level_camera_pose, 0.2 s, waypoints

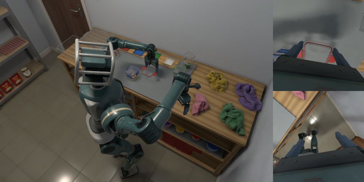R 158 886 598, 0 100 0, 41 0 -91, 110. L 30 1156 1161, 1 100 0, 75 -1 -66, 98. Base. Camera 1254, -7 78 62, 100 9 0
R540722399500600500541500409110 L508789540501600500575499434098 B500500500

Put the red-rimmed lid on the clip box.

L504778543500600500583500444089
